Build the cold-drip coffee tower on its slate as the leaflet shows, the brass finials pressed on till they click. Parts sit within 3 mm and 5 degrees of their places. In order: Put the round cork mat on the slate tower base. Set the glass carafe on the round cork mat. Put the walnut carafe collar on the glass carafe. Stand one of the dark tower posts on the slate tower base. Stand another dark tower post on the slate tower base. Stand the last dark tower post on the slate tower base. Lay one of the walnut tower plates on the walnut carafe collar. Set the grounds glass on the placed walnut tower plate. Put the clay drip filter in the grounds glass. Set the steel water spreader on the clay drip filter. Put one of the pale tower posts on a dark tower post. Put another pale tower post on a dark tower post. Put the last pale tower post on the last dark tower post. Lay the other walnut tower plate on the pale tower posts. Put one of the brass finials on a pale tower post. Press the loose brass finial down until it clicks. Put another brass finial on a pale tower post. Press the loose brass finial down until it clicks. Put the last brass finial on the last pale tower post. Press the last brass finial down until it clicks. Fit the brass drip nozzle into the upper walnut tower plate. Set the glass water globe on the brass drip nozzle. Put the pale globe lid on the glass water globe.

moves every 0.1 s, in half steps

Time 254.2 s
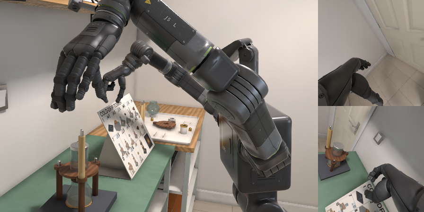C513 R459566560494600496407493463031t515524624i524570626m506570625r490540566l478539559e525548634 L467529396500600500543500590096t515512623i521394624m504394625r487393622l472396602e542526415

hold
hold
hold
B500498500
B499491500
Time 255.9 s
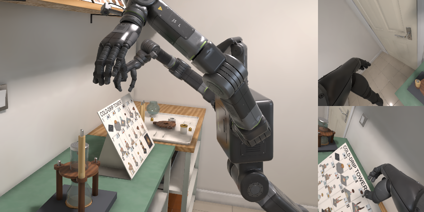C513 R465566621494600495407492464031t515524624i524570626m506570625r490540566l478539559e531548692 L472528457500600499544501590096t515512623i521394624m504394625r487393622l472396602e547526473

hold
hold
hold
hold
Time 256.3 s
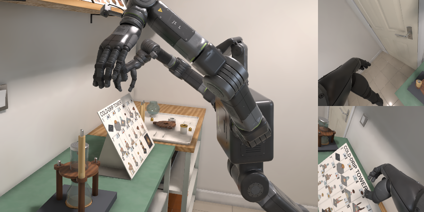C513 R465566620494600496407493463031t515524624i524570626m506570625r490540566l478539559e532548693 L472529455500600500544500590096t515512623i521394624m504394625r487393622l472396602e548526474

hold
hold
hold
hold
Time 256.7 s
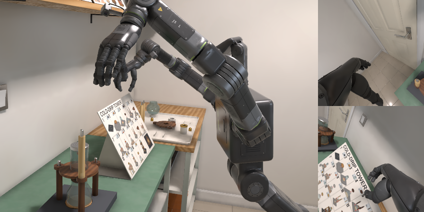C513 R465566621494600496407493463031t515524624i524570626m506570625r490540566l478539559e532548694 L472529457500600500544500590096t515512623i521394624m504394625r487393622l472396602e548526475

hold
hold
R502486501
R503472503
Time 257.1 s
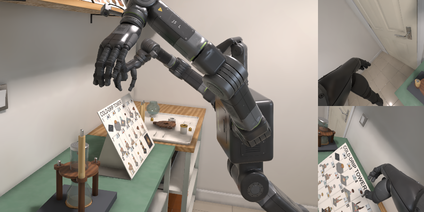C513 R465564621494600496407493463031t515524624i524570626m506570625r490540566l478539559e532547693 L472529457500600500544500590096t515512623i521394624m504394625r487393622l472396602e548526475

R503456514
R505450530
R510464562
R513484589
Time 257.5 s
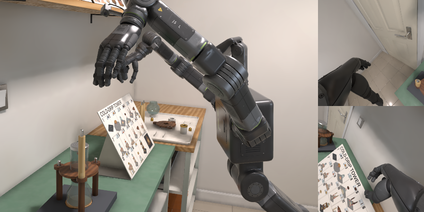C513 R466557629494600496407493463031t515524624i524570626m506570625r490540566l478539559e534546695 L472529456500600500544500590096t515512623i521394624m504394625r487393622l472396602e548526475

R514504608501500498500e549530551
R515516611e551534550
R516524614e554538549
R517528612
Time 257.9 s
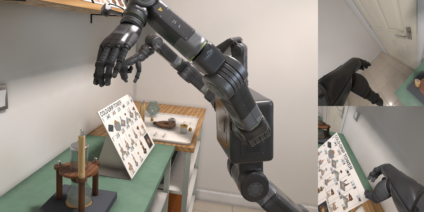C513 R469560652494600496407493463031t515524624i524570626m506570625r490540566l478539559e544553705 L472529457500600500544500590096t515512623i521394624m504394625r487393622l472396602e548526475

R515530611503500499500
R516528607
R515528609
R515526609
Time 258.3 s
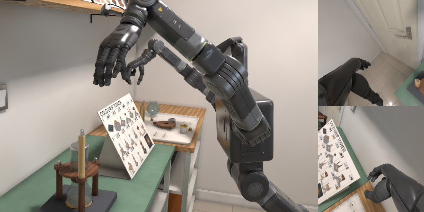C513 R472567675495600497407494463031t515524624i524570626m506570625r490540566l478539559e555562712 L472529457500600500544500590096t515512623i521394624m504394625r487393622l472396602e548526475

R514528608501500498500
R515528609
R515528609
R515528609503500499500
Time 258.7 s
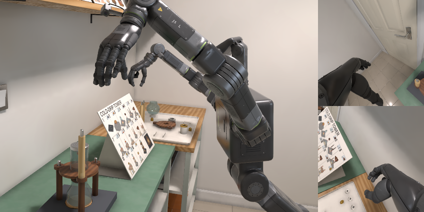C513 R475573697496600497407495463031t515524624i524570626m506570625r490540566l478539559e562567715 L472529457500600500544500590096t515512623i521394624m504394625r487393622l472396602e548526475

R515530609
R514530606
R515534605
R515538605
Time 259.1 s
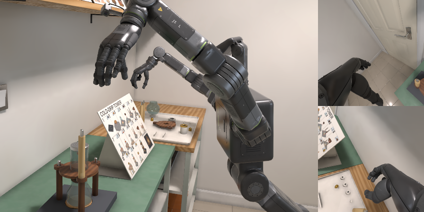C513 R478580720496600497407496463031t515524624i524570626m506570625r490540566l478539559e566570717 L472529457500600500544500590096t515512623i521394624m504394625r487393622l472396602e548526475

R515546598503500499500
R513554593e500502500
R511564575e502504501
R510566557e504508501
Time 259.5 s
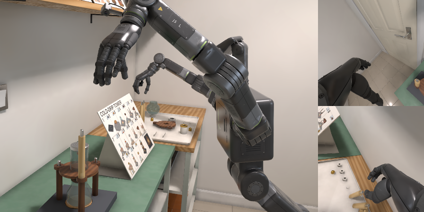C513 R480593737497600498407496463031t515524624i524570626m506570625r490540566l478539559e566571717 L472528457500600500544501590096t515512623i521394624m504394625r487393622l472396602e548526475

R507556531e507510505
R502538511502500501500
R502520501
R503510499
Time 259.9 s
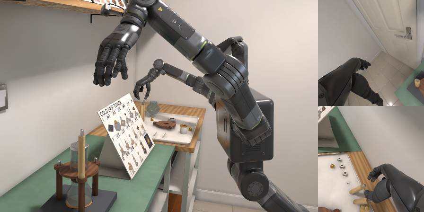C513 R480600741497600498407497462031t515524624i524570626m506570625r490540566l478539559e568573717 L472529457500600500544500590096t515512623i521394624m504394625r487393622l472396602e548526474

hold
hold
hold
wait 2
R502496494
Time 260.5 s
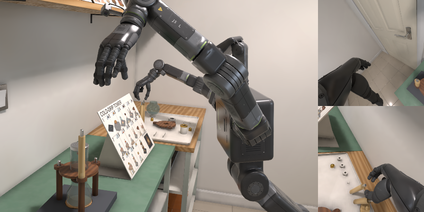C513 R480601741497600499407496463031t515524624i524570626m506570625r490540566l478539559e568573717 L472529457500600500544500590096t515512623i521394624m504394625r487393622l472396602e548526474

R502494494
hold
hold
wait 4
R500504496
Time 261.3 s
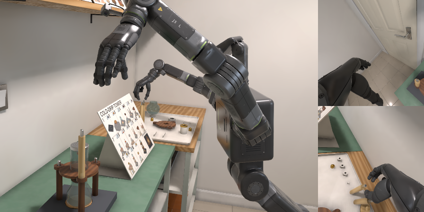C513 R480601740497600499407496463031t515524624i524570626m506570625r490540566l478539559e568573717 L472529457500600500544500590096t515512623i521394624m504394625r487393622l472396602e548526474

R498514493
R498524493
R501530496
R503532499
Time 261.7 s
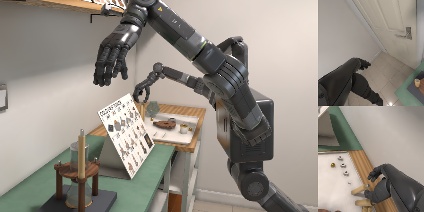C513 R480606739497600499407497462031t515524624i524570626m506570625r490540566l478539559e569574717 L472529457500600500544500590096t515512623i521394624m504394625r487393622l472396602e548526474

R503532499
R501526496
R503522499t500502500i500497500m500497500
R503512499t500505500i500494500m500495500
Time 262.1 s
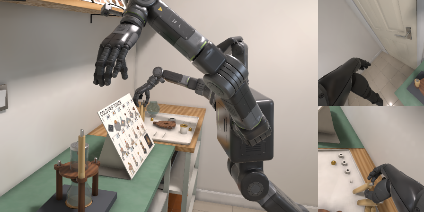C513 R480612740497600499407497462028t515525624i524568626m506568625r490540566l478539559e570575718 L472529457500600500544500590096t515512623i521394624m504394625r487393622l472396602e548526474

R503506499m500495500
Rt500504500i500494500m500495500
Rt500504500i500494500m500495500
Rt500504500i500494500m500495500
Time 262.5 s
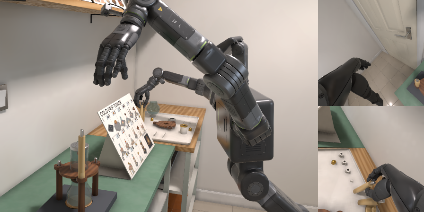C513 R480613739497600499407497463016t515530624i524561626m506562625r490540566l478539559e571575718 L472529457500600500544500590096t515512623i521394624m504394625r487393622l472396602e548526474

Rt500504500i500494500m500495500
R501496498t500499500i500499499m500495500
Rt500502500i499497499m500499500
Rt501511497i499494498m500497498r500500499l501500499
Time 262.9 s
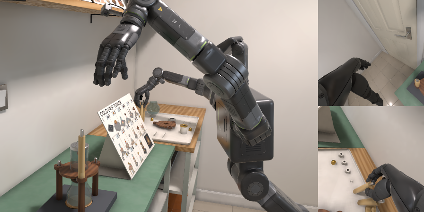C513 R480613740497600499407496463015t515529625i524559626m507559626r490540566l478539559e571575718 L472529457500600500544500590096t515512623i521394624m504394625r487393622l472396602e548526474

Rt502520494i498491497m499495496r500500497l501500497
Rt503521493i498489497m499492496
R501490496t503520493i498488496r500500497l501500497
R501480496t503520493r500500497l500500498
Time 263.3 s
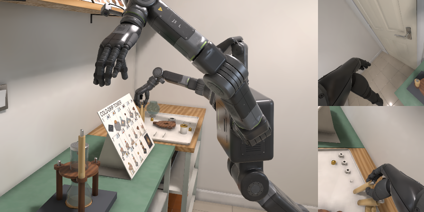C513 R480612739497600498407496463011t514532624i525559626m506558625r490540562l479539556e571575718 L472529457500600500544500590096t515512623i521394624m504394625r487393622l472396602e548526474

R501462498m500492497l500500498
R503444499t503520493r500500497l500500498
R503424486i496487495l500501498
R507410464t503521492m500492496r500501497l500501498
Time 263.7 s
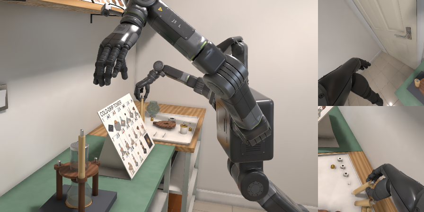C513 R480600738497600498407496463011t514532624i524559626m506558625r490540559l479540553e569574717 L472529457500600500544501590096t515512623i521394624m504394625r487393622l472396602e548526474

R511412440l500501498
R512422421
R513434406500502500500r500501498l500501499
R516444399
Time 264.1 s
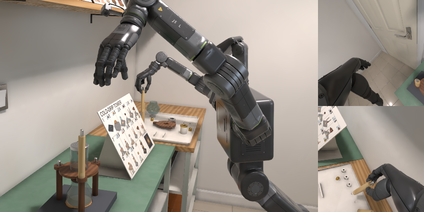C513 R482586722497600499407497463011t514532624i524559626m507558625r490541557l478541551e571573718 L472529457500600500544500590096t515512623i521394624m504394625r487393622l472396602e548526474

R516452393500502500500
R516460393r499502499
R516462393498502499500
R517464391498502499500
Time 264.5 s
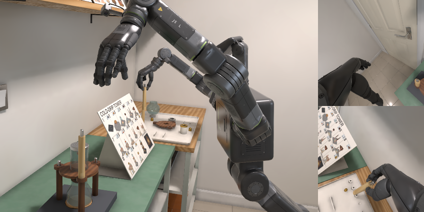C513 R485578700497600499406497465011t514532624i524559626m507558625r490543556l478542551e573573718 L472529457500600500544500590096t515512623i521394624m504394625r487393622l472396602e548526475

R515464390
R515466390498502499500
R515466390e471480491
R515466390500502500500e466474489
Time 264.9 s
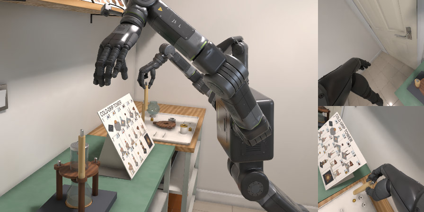C513 R488571677497600499406497466011t514532624i524559626m507558625r490543556l478542551e568570717 L472528457500600500544500590096t515512623i521394624m504394625r487393622l472396602e548526474

R511466390e454470486
R506468391500502500500e447466482
R502468391498502499500
R500470390
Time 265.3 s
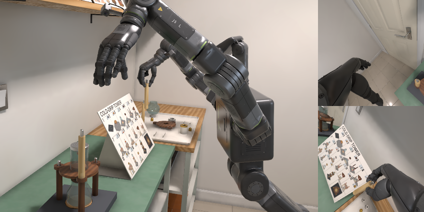C513 R488565655497600499405497468011t514532624i524559626m507558625r490543556l478542551e557563713 L472529457500600500544500590096t515512623i521394624m504394625r487393622l472396602e548526474

R496472389
R490472389500502500500
R484474397e431450445
R482478407499502502500e445454448
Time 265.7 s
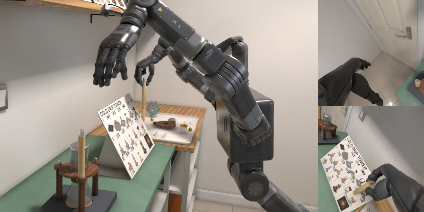C513 R485560633497600500405497469011t514532624i524559626m507558625r490543556l478542551e542553704 L472529456500600500544500590096t515512623i521394624m504394625r487393622l472396602e548526474

R485484428
R489488451
R492492471
R495496485
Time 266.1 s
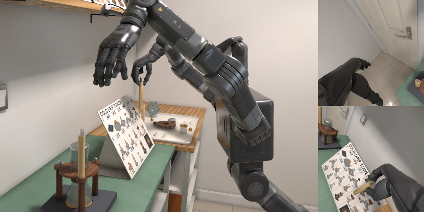C513 R483558623496600499405496469011t514532624i524559626m507558625r490543556l478542551e535548696 L472529456500600500544500590096t515512623i521394624m504394625r487393622l472396602e548526474

Rt504521493i497486495
R502498501
hold
hold
R502498501
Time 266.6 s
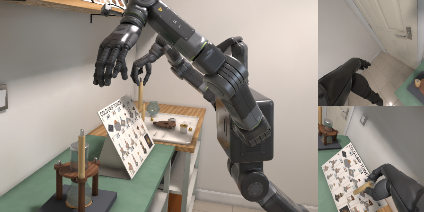C513 R483558623496600499405496469011t515532624i524559626m507557625r490543556l478542551e534548696 L472529456500600500544500590096t515512623i521394624m504394625r487393622l472396602e548526474

hold
R501500503
R503500503
R503500503
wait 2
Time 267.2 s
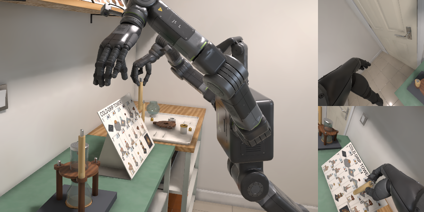C513 R483558623496600499405496469011t515532624i524559626m507557625r490543556l478542551e534548696 L472529456500600500544500590096t515512623i521394624m504394625r487393622l472396602e548526474

hold
B501506500
B502518500
B504531500
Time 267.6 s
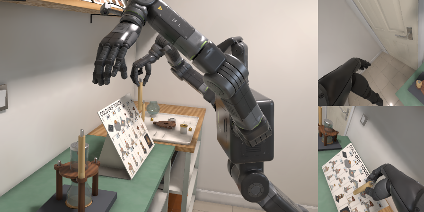C513 R482559620496600498405496469011t515532624i524559626m507557625r490543556l478542551e534548693 L472528454500600499544501590096t515512623i521394624m504394625r487393622l472396602e547526472

B506542501
B507551501
B508558501
B508560500
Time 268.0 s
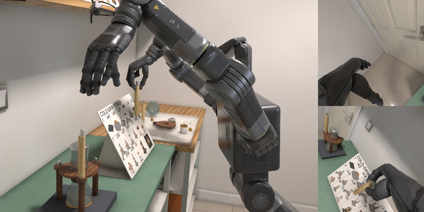C513 R480558595496600499405496469011t515532624i524559626m507557625r490543556l478542551e532548672 L470529429500600500544500590096t515512623i521394624m504394625r487393622l472396602e546526451

R503498503500502500500 B508561501
B507559501
R504498501500500500500 B507554501
B506545500
